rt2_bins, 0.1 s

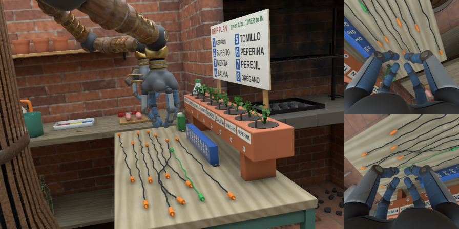R 530 -249 202, -1 0 -100, 93 38 -1, 26, tips 0 -23 179, 23 0 178, 0 22 179, -22 0 178. L 532 247 199, 2 -2 -100, -97 -22 -2, 26, tips 0 23 179, 22 0 179, 0 -22 179, -22 0 179. Base. Camera 402 -1271 434, 15 97 -20, 98 -17 -9

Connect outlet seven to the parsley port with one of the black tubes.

0 136 120 123 127 127 111 222 128 128 128 128 128 128 128 128 128 128 128 128 135 120 122 128 126 140 221 128 128 128 128 128 128 128 128 128 128 128 128 128 128 128
